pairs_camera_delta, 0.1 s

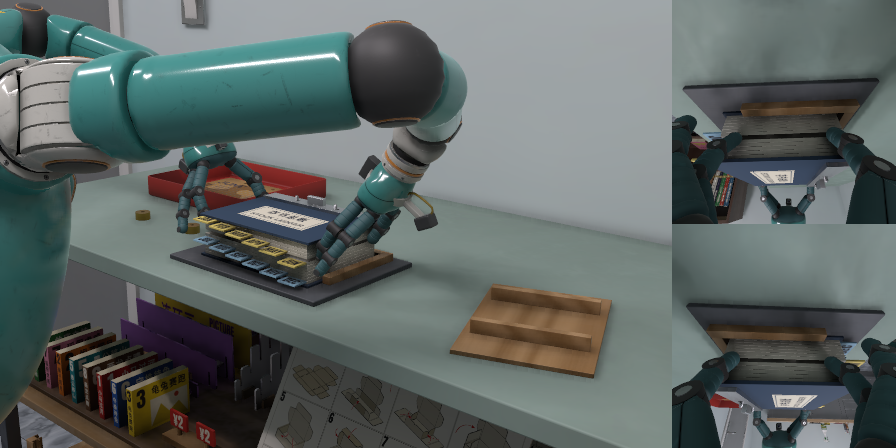R 23 32 1170, -42 71 57, -59 26 -76, 111, tips 0 -58 145, 12 87 139, -12 53 146. L -159 -15 1321, 40 91 -10, 71 -24 66, 114, tips 0 56 146, 12 -94 135, -12 -55 146. Base. Camera 406, 1 -96 -28

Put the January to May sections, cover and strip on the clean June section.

R: position x=+4 y=-7 z=-6 rotation rx=+0.5 ry=-0.6 rz=+0.0 grip=-15 thumb thumb_x=+0 thumb_y=+5 thumb_z=+0 index index_x=+0 index_y=-10 index_z=+6 middle middle_x=+0 middle_y=-13 middle_z=+1 | L: position x=-5 y=-10 z=+3 rotation rx=-0.3 ry=+0.1 rz=-0.4 grip=-13 thumb thumb_x=+0 thumb_y=-4 thumb_z=+0 index index_x=+0 index_y=+9 index_z=+5 middle middle_x=+0 middle_y=+13 middle_z=+1 | base forward=+0 left=+0 turn_left=+0.0
